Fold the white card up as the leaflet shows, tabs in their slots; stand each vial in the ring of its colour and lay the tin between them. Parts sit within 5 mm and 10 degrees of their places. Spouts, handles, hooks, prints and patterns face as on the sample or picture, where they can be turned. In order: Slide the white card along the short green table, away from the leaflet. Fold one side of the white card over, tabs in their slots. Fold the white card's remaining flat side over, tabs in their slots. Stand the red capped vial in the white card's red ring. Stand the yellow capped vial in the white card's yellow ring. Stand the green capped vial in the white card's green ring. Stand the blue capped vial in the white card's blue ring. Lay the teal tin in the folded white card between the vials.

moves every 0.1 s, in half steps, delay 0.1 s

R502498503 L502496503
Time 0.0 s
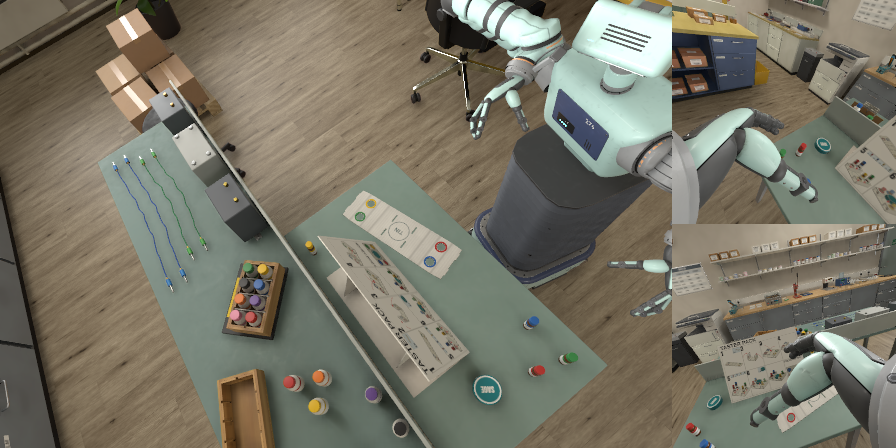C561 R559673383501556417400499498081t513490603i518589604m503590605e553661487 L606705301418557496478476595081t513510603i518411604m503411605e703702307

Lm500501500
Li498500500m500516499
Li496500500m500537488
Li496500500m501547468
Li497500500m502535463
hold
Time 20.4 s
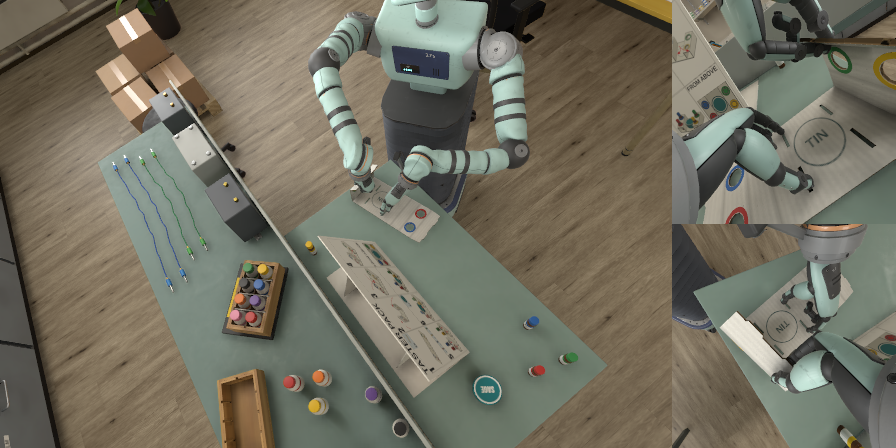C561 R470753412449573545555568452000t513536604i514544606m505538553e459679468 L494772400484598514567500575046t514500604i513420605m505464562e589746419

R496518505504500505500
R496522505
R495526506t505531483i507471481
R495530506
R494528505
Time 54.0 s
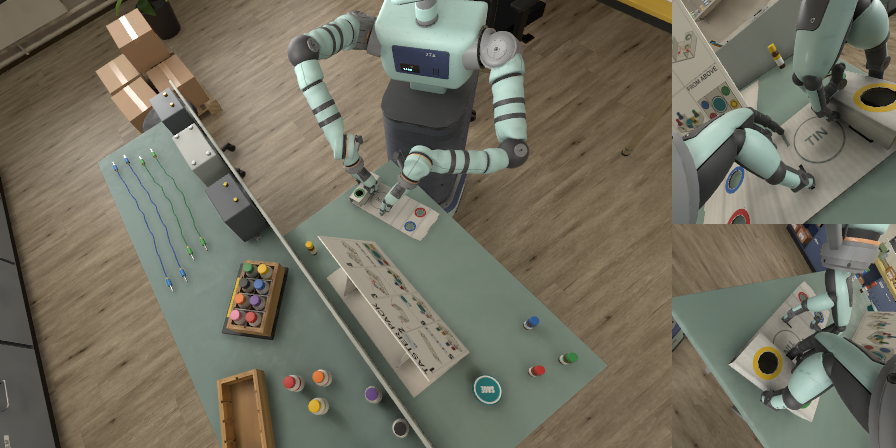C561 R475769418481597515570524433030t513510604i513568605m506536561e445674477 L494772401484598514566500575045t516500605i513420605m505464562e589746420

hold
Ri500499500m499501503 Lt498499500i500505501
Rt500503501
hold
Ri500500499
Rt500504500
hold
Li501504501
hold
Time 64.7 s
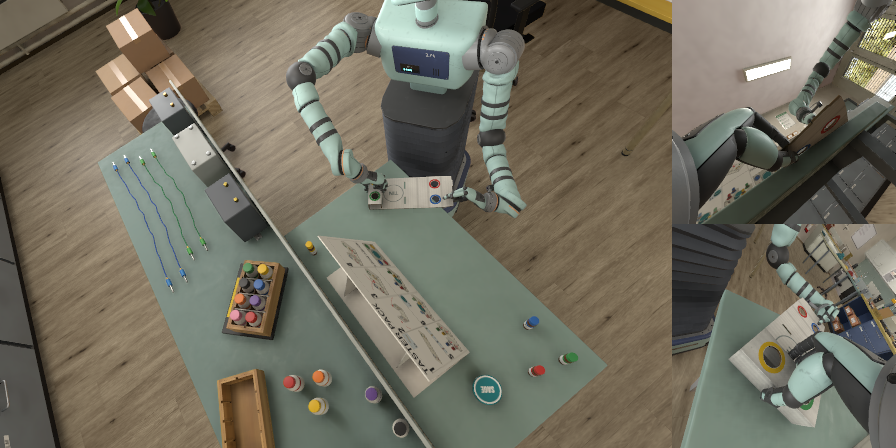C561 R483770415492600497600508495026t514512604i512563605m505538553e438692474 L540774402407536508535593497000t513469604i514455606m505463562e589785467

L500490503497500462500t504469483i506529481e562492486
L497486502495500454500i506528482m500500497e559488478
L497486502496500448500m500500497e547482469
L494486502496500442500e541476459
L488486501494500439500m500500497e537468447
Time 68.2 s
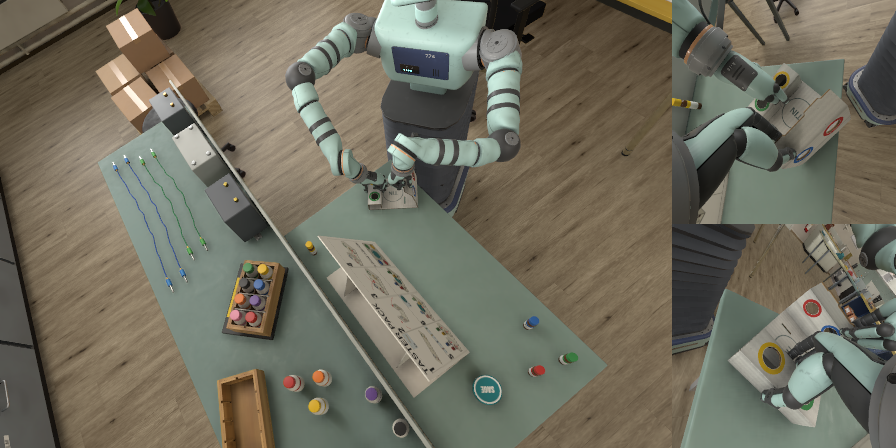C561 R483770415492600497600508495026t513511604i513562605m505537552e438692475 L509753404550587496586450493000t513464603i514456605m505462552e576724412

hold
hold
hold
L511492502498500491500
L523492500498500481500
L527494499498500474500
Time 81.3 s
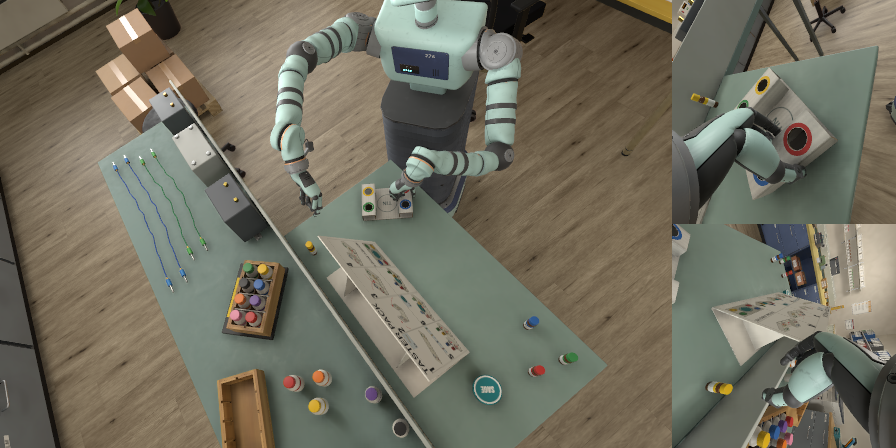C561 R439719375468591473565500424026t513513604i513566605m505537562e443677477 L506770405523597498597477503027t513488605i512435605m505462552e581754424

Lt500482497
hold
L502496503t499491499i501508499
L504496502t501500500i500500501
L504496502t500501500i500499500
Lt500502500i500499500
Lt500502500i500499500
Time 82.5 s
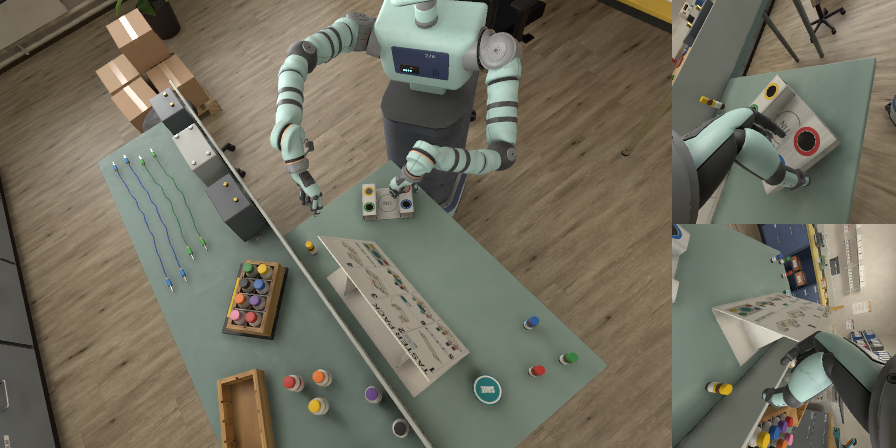C561 R439719375468591473565500424026t513513604i513566605m505537562e443677477 L507762405523597498597477503041t512498605i512424605m505464557e581749421

L577458459490484500500m500499504e559480488
L589474452490480500500e570490497
L592480450488480501500t500496500i500505500m500500502e571496504
L592482450487482500500t500490500i500511500e567496509
L592482450487480500500t500490500i500511500e563496510
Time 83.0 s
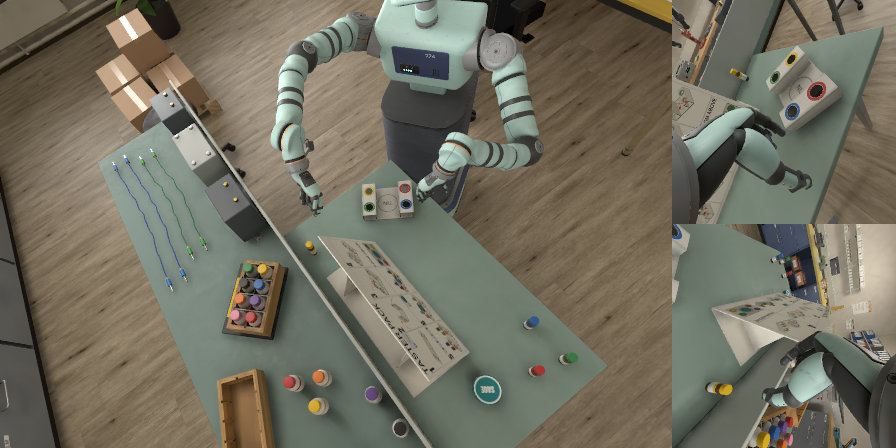C561 R439719375468591473565500424026t513513604i513566605m505537562e443677477 L530753392522597492596480521040t512497605i513426606m505463562e598744419

L591482451487480500500t500491500i500504500e558498514
L591482451487480500500t500499500i500502500e552498516
L590482449487480500500t500499500i500501500e546498518
L591482451487480500500t500501500i500503500e541500517
L591482451487480500500t501494499i501508499m500500499e535502516
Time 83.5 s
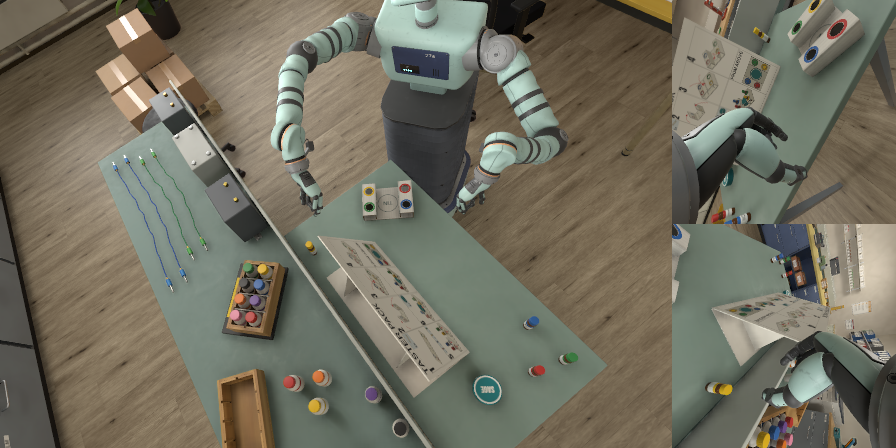C561 R439719375468591473565500424026t513513604i513566605m505537562e443677477 L555749377523596485590484541028t512489605i513434606m505464562e615744424

L590482449489480498500t500499500i500501500m500499500e529502515
L590482449486480498500t500499500i500498500m500500501e524500515
L591482451486480498500m500500501e520502513
L591482451487480500500e514502509
L590482449487480500500e510500507
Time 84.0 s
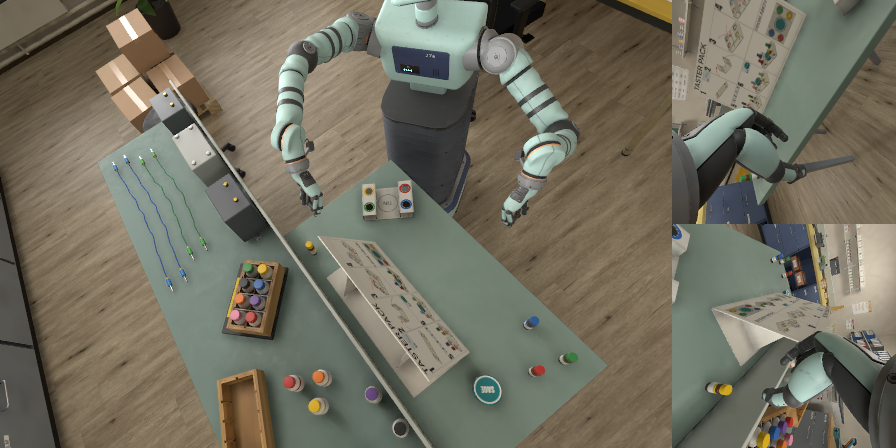C561 R440719375468591473565500424026t513513604i513566605m505537562e443677477 L581744362527594479580490559025t513487605i513435605m505463563e624744429

L588482451487480500500e508498504
L580484454487482500500e506498501
L568484461489484498500e502496499
L557486469492486499500e500494497
L548488474492488499500e499494496
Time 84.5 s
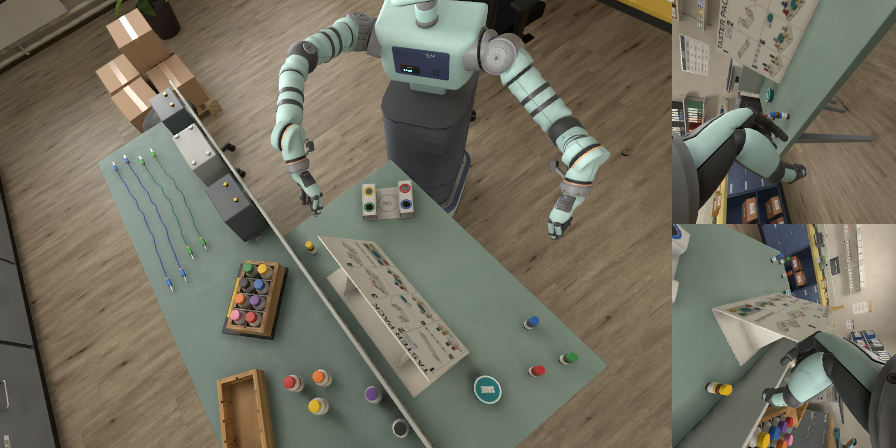C561 R440719375468591473565500424026t513513604i513566605m505537562e443677477 L604740349530592474569498572026t513487605i513435605m505463563e628743430

L532490483494492499500
L512492493
hold
hold
hold
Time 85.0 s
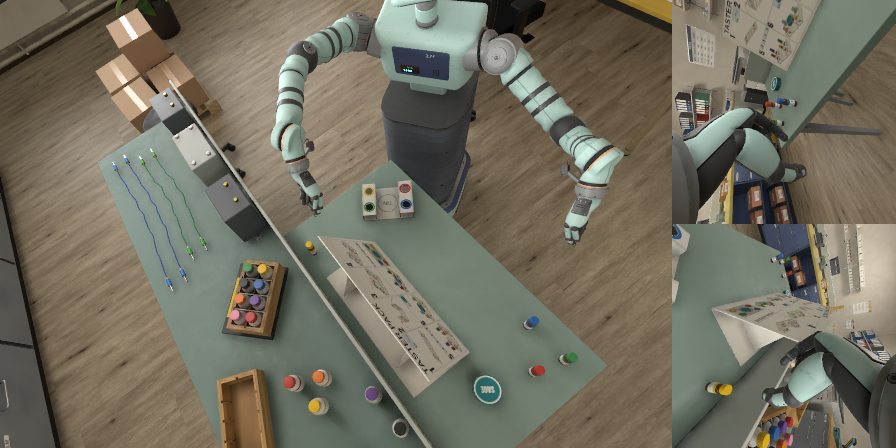C561 R439719375468591473565500424026t513513604i513566605m505537562e443677477 L610739346532591473566500575026t513487605i513435605m505463563e628741430

hold
hold
L499496506
hold
L498496504
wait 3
B502505496
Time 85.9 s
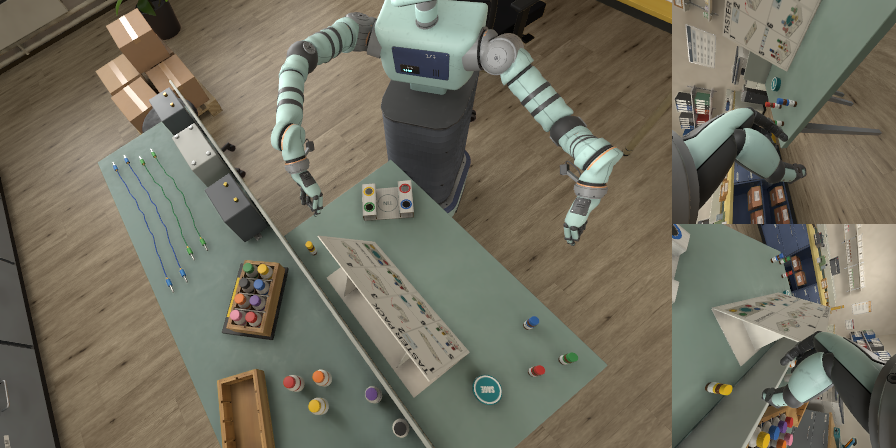C561 R439719375468591473565500424026t513513604i513566605m505537562e443677477 L610739346532591473566500575026t513487605i513435605m505463563e628742430

B506515489
B510526480
L506504495500500500500 B513535472
L508504494 B517543466
B520550461
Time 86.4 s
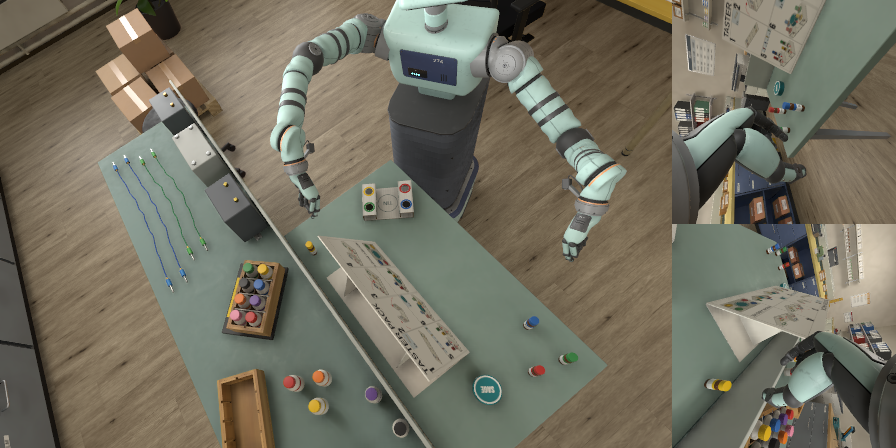C561 R438719374466591475559500419026t513513604i513566605m505537562e448677474 L606739332530591470571500571026t513487605i513435605m505463563e630742417

B522556456
B523559454
B524559453
B524558454
B523557455
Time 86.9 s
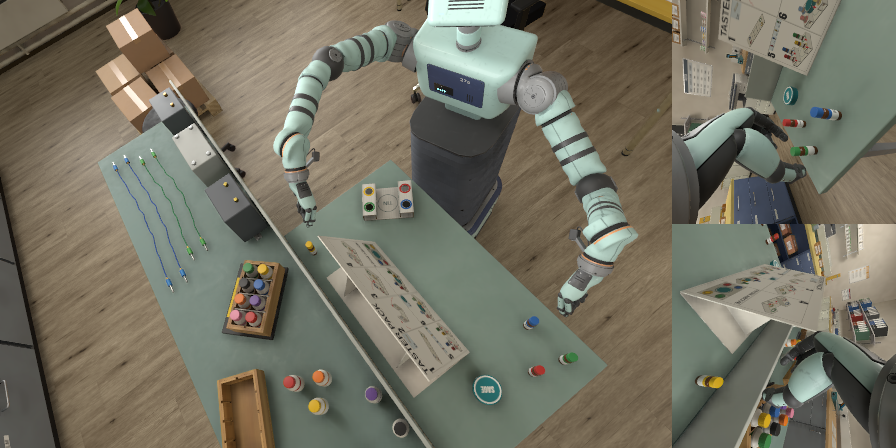C561 R435719368462591481544500410026t513513604i513566605m505537562e462677466 L593740298524591466582500557026t513487605i513435605m505463563e631742379

B521552459
B518546464
B515538470
B511529477
B507519485
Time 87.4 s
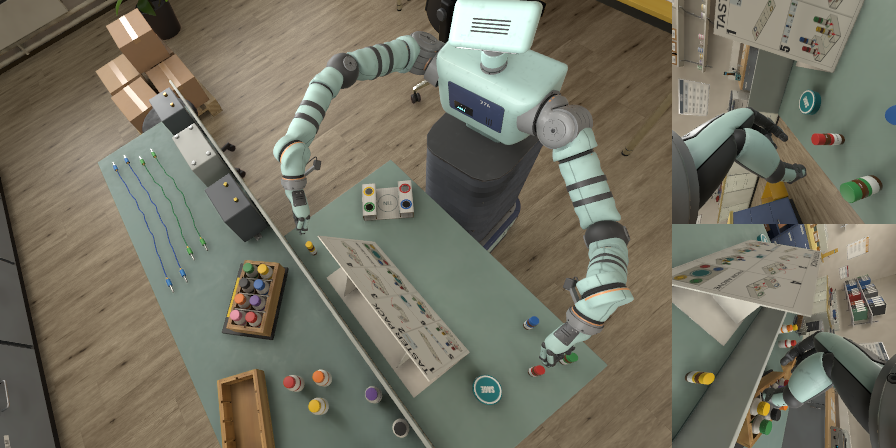C561 R431719363460591487531500405026t513513604i513566605m505537562e473677456 L577740270519591463590500545026t513487605i513435605m505463563e626742342

B503509493
hold
hold
hold
hold
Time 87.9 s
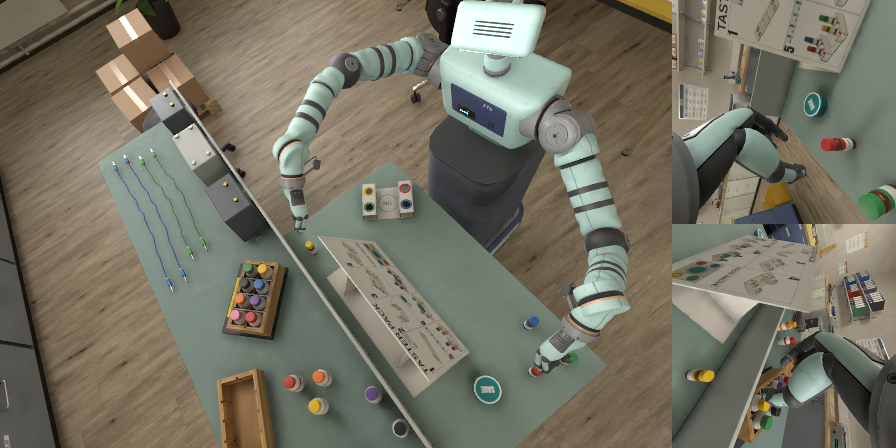C561 R430719364460591487530500404026t513513604i513566605m505537562e474677456 L575739270519591462590500543026t513487605i513435605m505463563e626742339

hold
L501498502
hold
hold
R507530512500496500500 L494510509500504500500
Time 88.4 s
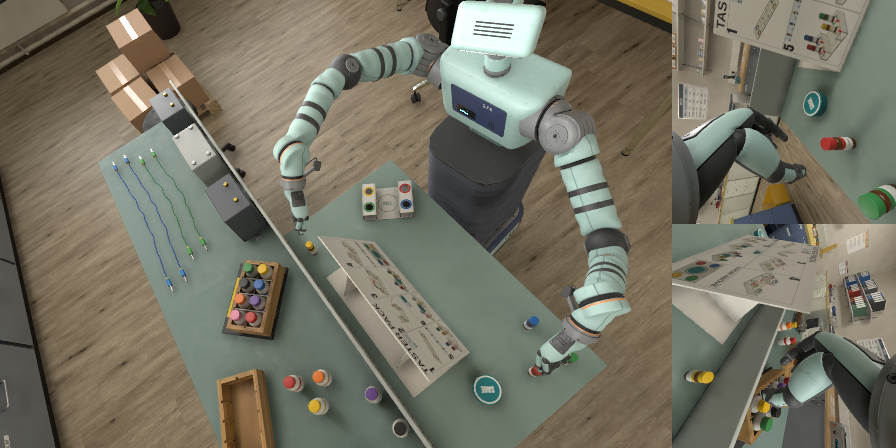C561 R431719363460591488530500404026t513513604i513566605m505537562e474677455 L576739269519591462590500543026t513487605i513435605m505463563e626742339

R512568516500492500500 L488528511500508500500
R511586517500492500500 L484532512500510500500
R506590515500492500500 L484528512498510501500
R498584511 L492516509
R494572505 L499502506500502500500
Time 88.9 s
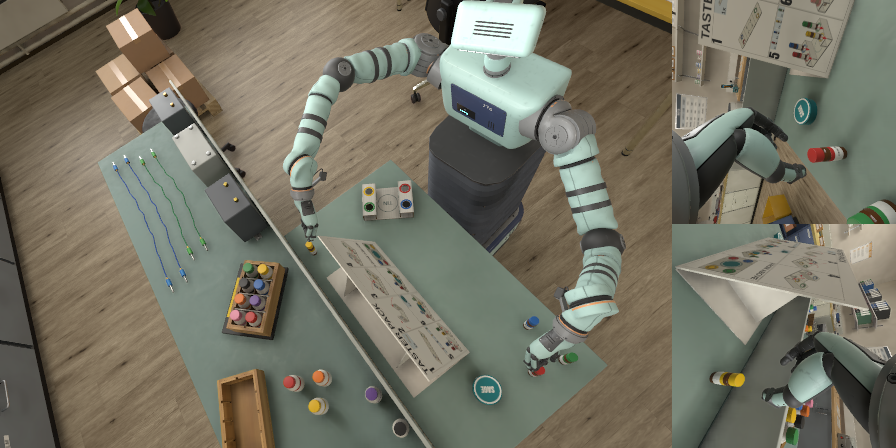C561 R432740366460591485536500407026t513513604i513566605m505537562e469682459 L572747271515591461593500537026t513487605i513435605m505463563e626746341

R496542501
hold
R501496504
hold
hold
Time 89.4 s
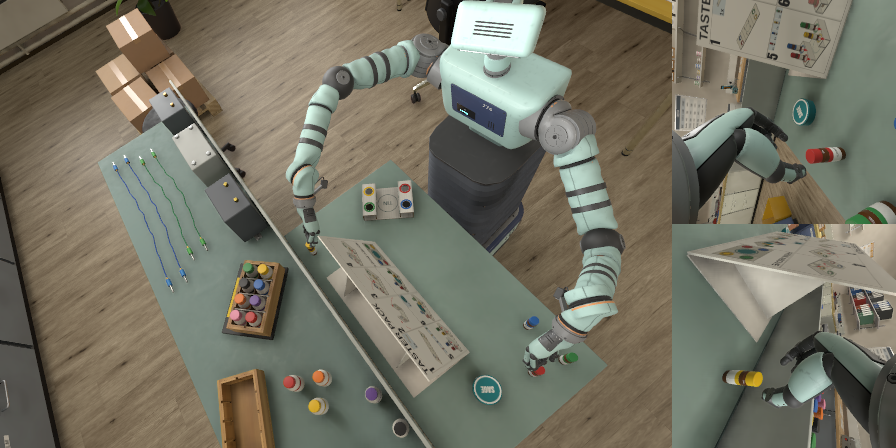C561 R431747366461591485536500407026t513513604i513566605m505537562e468688458 L572747271515591461593500536026t513487605i513435605m505463563e626747342

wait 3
R501496504
hold
hold
R496518501t500503500i500498500 L503518498t500497500i500503500
R492540499i500497500 L504540492t500495500i500504500m500500499
R492548496t501508499i501493499m500500498 L503548490t500497500i500502500
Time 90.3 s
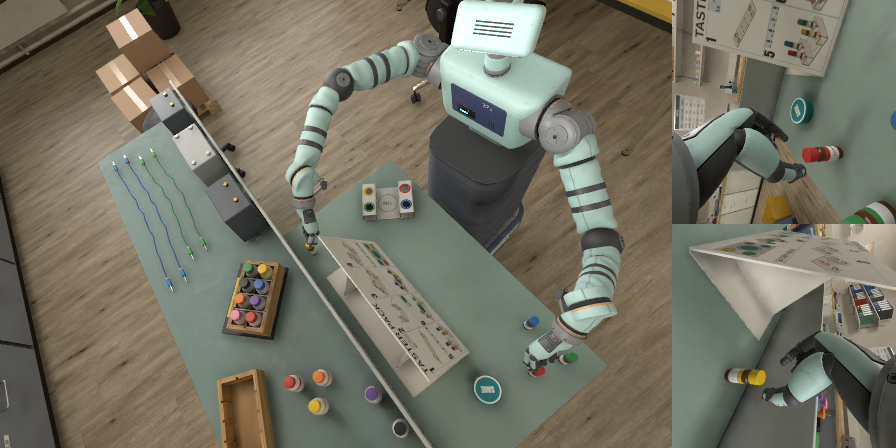C561 R430751366461591485536500407024t513514604i513565605m505537562e467690458 L573751271515591461593500536024t513486605i513436605m505463563e626748342

R490546497t500504500i500496500m499500500 L504544492t500496499i500504499
R496530501t500508500i500493500m500500501 L503528498t501492499i501508499m500500498
R498510504t500502501i500497501m500500501 L501510502t500496500i500504500m500500501
Rt500504499i500496499m500500499 Lt500497500i500503500m500500501
Rt500501500i500499500m500501500 Lt499497500i499502500
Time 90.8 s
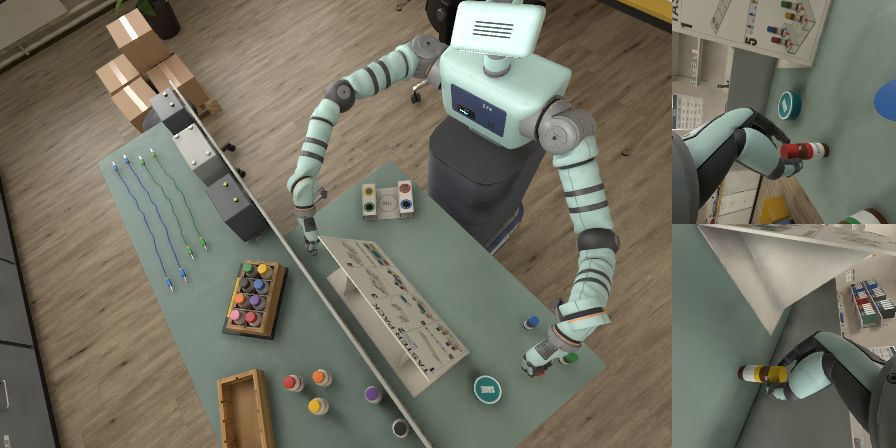C561 R428760365461591485536500407013t513522605i513557605m505536562e467698455 L573760269515591461593500536013t513479604i513443605m505464562e627752345

Rt500504500i500496500m500500501 Li499503500
Ri499498501m500500501 Lt500496500
Rt500503500i500497500 Lt500496500i500503500
Lt500499500i500502500
Rt500506498i501493498m500500498 Lt500494498i501507498m500500498
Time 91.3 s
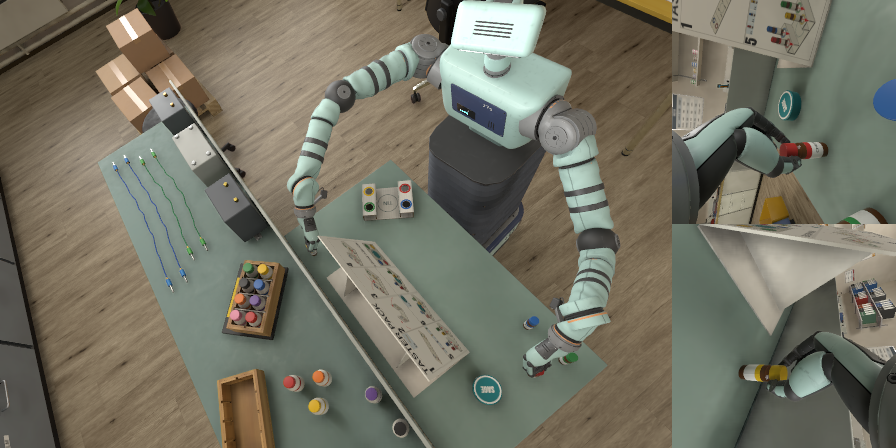C561 R428759365461591485536500407009t513525605i513555606m505537563e467698455 L573760269515591461593500536009t513476605i512445605m505463562e627752345

Rm500500497 Lt501489496i502512496m500500497
Rt500508498i501492498 L501496502t501488496i502512496
Rm500500497 Lt501488497i502512497m500500497
hold
Rt501508498i501492498m500500497 Lm500500497
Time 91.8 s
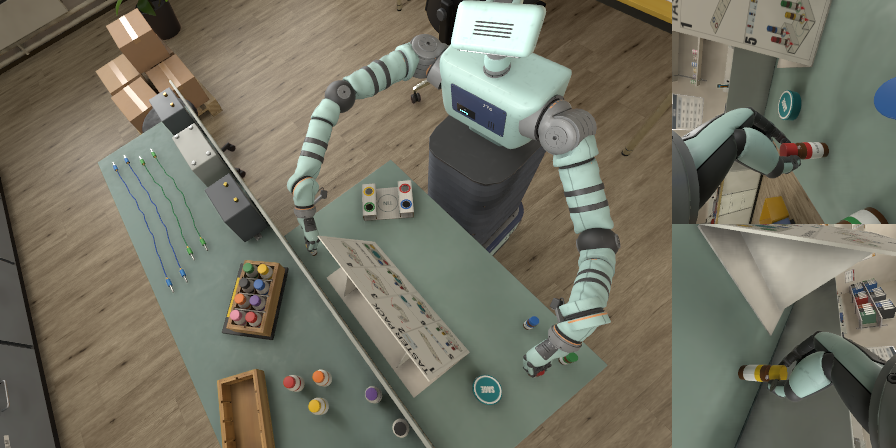C561 R428759365461591485536500407007t513525604i513554605m505537559e467698455 L573760268515591461593500536007t513475604i513447605m506463559e627752345

hold
Rt501509498m500500497
R502480503 L501478502m500500498e488494494
R504452505i501491497m500500498 L501446504
R515438516498494501500m500500498 L495422514500502500500
R533442537499484498500t501509497i501490497 L491414527499504498500m500500498
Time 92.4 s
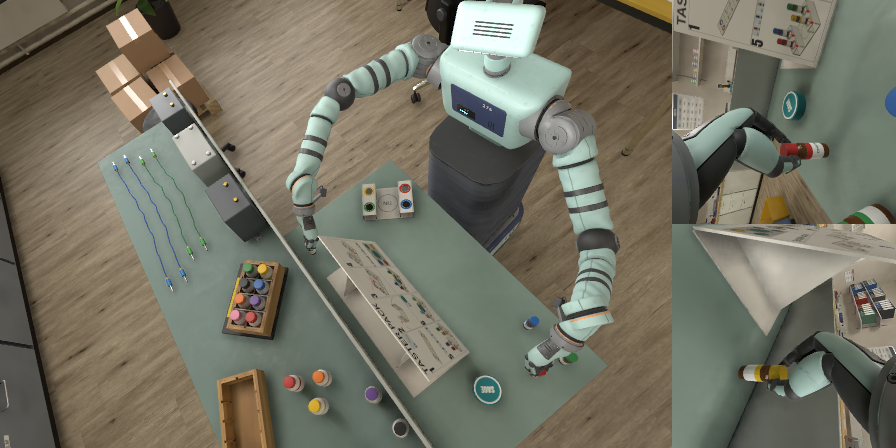C561 R428755365460591485536500407007t513526604i513554605m505537555e467695456 L573754268515591461593500536007t513475604i513447605m506463555e626750343

R550456555499476498500t501511497m500501498 L484410542500506500500
R562474566500472500500t501512496i502489496 L477410555500508500500
R569488571502468499500t501513496i502487496 L473414563500510500500m500499499e492462483
R570492572502466499500 L471420567500512500500
R570492572502466499500i502488496 L467432575501512502500
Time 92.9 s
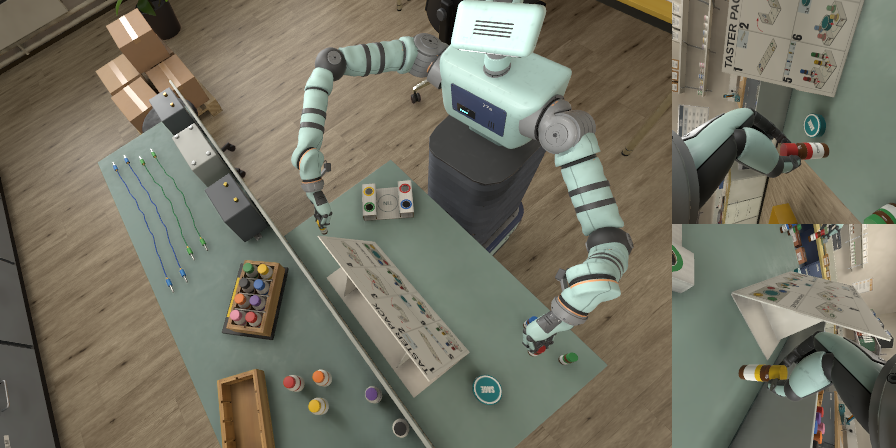C561 R442745379464590476556500417007t513526604i513553605m505538552e463683474 L568731280513590459595500530007t513475604i513447605m506463553e626739338

R572492571500468497500 L465442582501512502500
R572490571500468497500 L461456590501514502500e497468490
R570490572502466499500 L459470594501516502500e494476492
R570492572502466499500 L458482597503516500500e492480493
R570492572502466499500 L457492598503516500500e485482494
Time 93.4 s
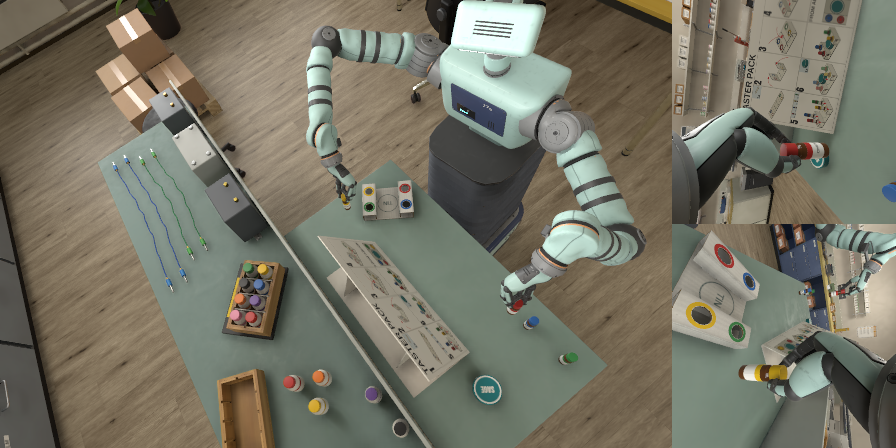C561 R462743397473590466578500438007t513526604i513553605m505538552e461680494 L557718303508590458598500518008t513475604i513447605m506462553e627728335

R562500566502470499500 L457496598501516502500e482484493
R550516552500476497500 L457498598501516502500e474482492
R534520535500482497500 L455498599503516500500e466482491
R515508516 L455498599503518500500e458480491
R505500504 L457498598501518502500e451480492
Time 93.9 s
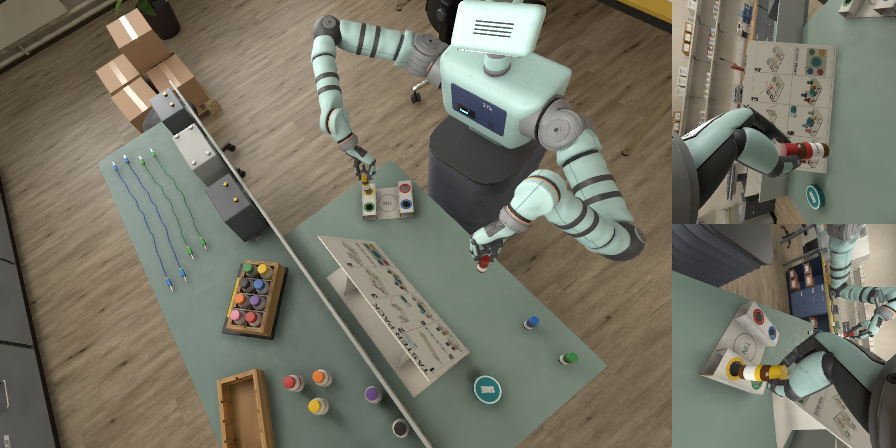C561 R477746413483590461591500459007t513526604i513553605m505538552e462681506 L544717332502590457600500503008t513475604i513447605m506462553e620721332

L458498600501516502500e440480493
L458496600503516500500e429478496
L456496601503518500500
L456498601501516502500
L458498600501516502500e414480510
